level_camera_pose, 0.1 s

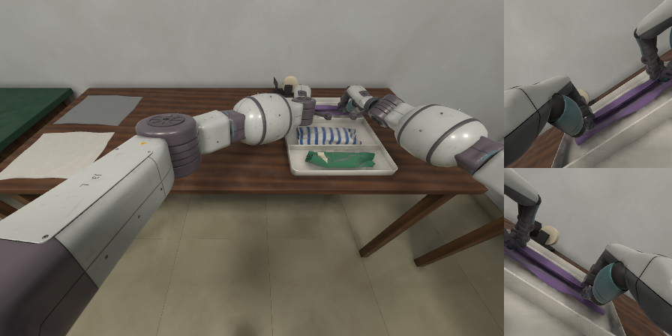R 413 480 799, -7 82 57, -8 -58 81, 0, tips 21 45 153, 30 60 154, 6 59 154. L 215 478 797, 6 81 58, -9 58 -81, 0, tips 21 -47 153, 30 -62 155, 6 -58 153. Base. Head 0 49. Camera 1321, 0 75 66, 100 0 0
R603620450493582557492442581000t500500500i500500500m500500500 L554620449506581558491558419000t500500500i500500500m500500500 B500500500 E500500

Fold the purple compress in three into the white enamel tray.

R604621449493581559492441580000t502511496i499493497m500497498 L554620448506581558491559419000t502491497i500509497m500502499
